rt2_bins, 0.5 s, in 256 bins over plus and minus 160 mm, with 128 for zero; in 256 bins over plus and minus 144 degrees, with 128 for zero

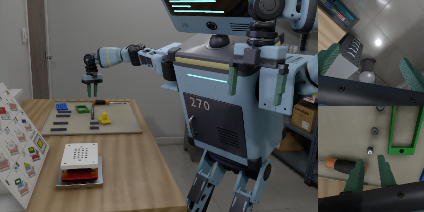R 79 -862 78, -1 1 -100, 99 -12 -1, 25. L 331 277 338, 0 0 -100, 0 100 0, 110. Base. Camera 994 616 491, -68 -68 -26, -72 70 5

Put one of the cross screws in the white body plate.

0 128 128 128 128 128 128 204 128 128 128 128 128 128 0 128 128 128
